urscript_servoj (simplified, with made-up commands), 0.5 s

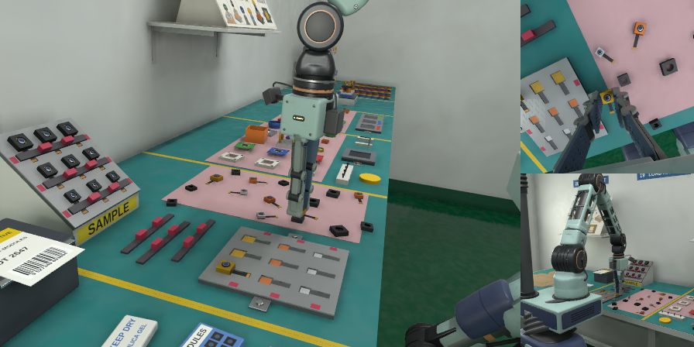R joints -16 28 -4 117 3 35 18, 449 88 55, 0 0 -100, -14 -99 0, 20. Torso joints 308. Base. Camera 330 708 330, 28 -90 -34, -94 -32 8
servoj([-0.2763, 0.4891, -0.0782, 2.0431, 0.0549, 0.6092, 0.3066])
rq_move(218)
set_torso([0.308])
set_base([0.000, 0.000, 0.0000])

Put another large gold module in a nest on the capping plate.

servoj([-0.4185, 0.6655, -0.0283, 1.7345, 0.0256, 0.7316, 0.3783])
rq_move(228)
set_base([0.000, 0.000, 0.0001])
